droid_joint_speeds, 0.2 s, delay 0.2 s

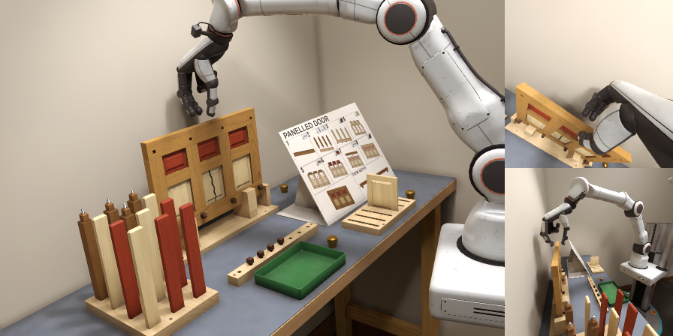R joints 6 25 60 -26 69 -7, 781 -78 370, -2 0 -100, 96 -28 -2, 36, tips 22 37 176, 34 94 178, 9 95 178, -14 58 93, -30 56 84. Torso joints 471. Base. Camera 99 1050 610, 42 -85 -30, -91 -41 -11

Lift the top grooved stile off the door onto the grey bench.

[-0.01, 0.02, -0.03, -0.04, 0.02, 0.00, 0.74, 0.000, 0.000, 0.000, 0.000, 0.000, 0.000, 0.000, 0.000, 0.000, 0.000, 0.000, 0.000, 0.000, 0.000, 0.000, 0.000, 0.000, 0.000, 0.00]
